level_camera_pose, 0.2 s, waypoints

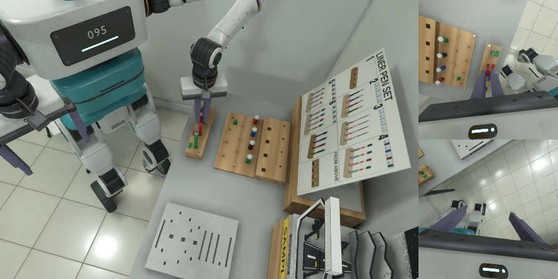R -318 556 319, 0 100 0, -75 0 -66, 128. L 23 685 544, 0 100 0, -98 0 -19, 14. Base. Camera 817, 6 83 56, 100 -7 0
R421639330500600500425500434128 L506671386500600500402500481014 B500500500

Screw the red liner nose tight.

L506671386500600500402500481029
